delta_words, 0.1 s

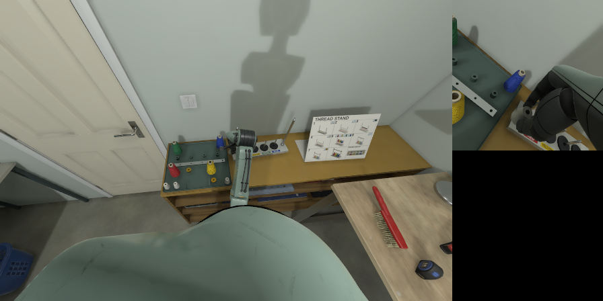R 32 685 513, 0 100 1, -21 -1 98, 9, tips 20 36 149, 21 76 150, 8 54 76, -13 52 67. Base. Head 24 54. Camera 865, 0 81 59, 100 0 0

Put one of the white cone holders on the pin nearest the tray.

R right 50 up 6 away 8 cw 1 tipright 1 close 9t501513497i502487496m500500500r500500500 B500500500
